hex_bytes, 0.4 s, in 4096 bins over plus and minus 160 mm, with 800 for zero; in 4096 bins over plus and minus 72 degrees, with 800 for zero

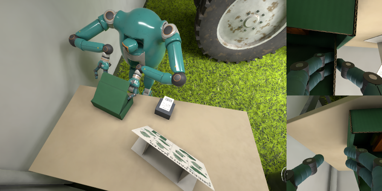R -345 754 670, -39 78 -50, 85 10 -52, 35, tips 0 -27 145, 12 24 146, -12 27 146. L -117 775 508, -40 41 -82, 91 6 -41, 0, tips 0 9 145, 12 -6 147, -12 -5 145. Base. Camera 898, 0 83 56, 100 0 0

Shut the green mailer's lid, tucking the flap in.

5D966E63F6F3A317FF7AF80073E7FE8008C28028008B07FF800800800800800800FF88008008008008117ED8007F1805800800800
